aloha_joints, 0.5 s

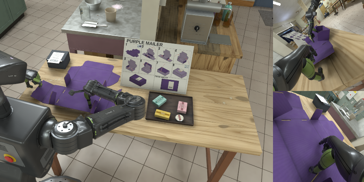R joints 80 39 -99 107 50 -49 48, 493 -69 15, 2 0 -100, 82 57 2, 65, tips 17 -9 122, 16 98 126, 6 44 74, -10 40 66, -22 39 59. L joints 49 57 -53 77 125 -73 -83, 470 257 31, 1 -34 -94, -5 94 -34, 30, tips 15 -16 107, 16 -78 108, 6 -43 74, -10 -40 66, -21 -39 60. Torso joints 364. Base. Camera -376 -567 1051, 70 17 -70, 28 -96 5
[0.849, 0.987, -0.925, 1.350, 2.188, -1.282, -1.455, 0.31, 0.015, -0.016, 0.107, 0.016, -0.078, 0.108, 0.006, -0.043, 0.074, -0.010, -0.040, 0.066, -0.021, -0.039, 0.060, 1.404, 0.680, -1.736, 1.863, 0.871, -0.850, 0.842, 0.68, 0.017, -0.009, 0.122, 0.016, 0.098, 0.126, 0.006, 0.044, 0.074, -0.010, 0.040, 0.066, -0.022, 0.039, 0.059, 0.364, 0.000, 0.000, 0.000]

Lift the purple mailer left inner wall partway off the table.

[0.847, 0.978, -0.924, 1.339, 2.185, -1.281, -1.462, 0.31, 0.015, -0.016, 0.106, 0.016, -0.077, 0.108, 0.006, -0.044, 0.074, -0.010, -0.040, 0.066, -0.021, -0.039, 0.059, 1.391, 0.671, -1.750, 1.848, 0.876, -0.849, 0.834, 0.53, 0.018, -0.008, 0.122, 0.018, 0.093, 0.127, 0.006, 0.044, 0.074, -0.010, 0.040, 0.066, -0.021, 0.039, 0.060, 0.363, 0.000, 0.000, 0.000]
